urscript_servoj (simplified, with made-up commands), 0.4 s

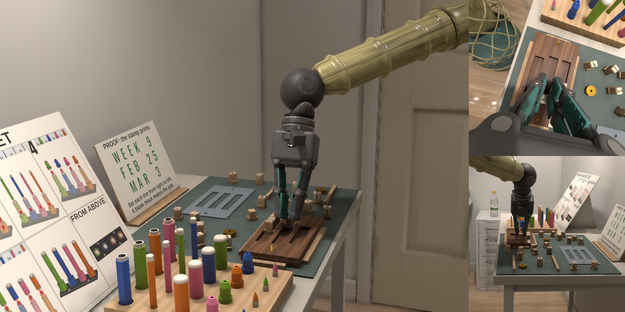R joints 102 25 69 106 -60 -58 -61, 618 106 840, -27 32 -91, 77 64 0, 14. Torso joints 560. Camera -220 688 1236, 84 -47 -27, -49 -87 -3
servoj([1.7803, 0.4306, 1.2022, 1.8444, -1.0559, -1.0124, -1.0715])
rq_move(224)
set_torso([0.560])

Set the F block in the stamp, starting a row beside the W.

servoj([1.7790, 0.4302, 1.1977, 1.8402, -1.0522, -1.0106, -1.0807])
rq_move(228)
set_torso([0.559])
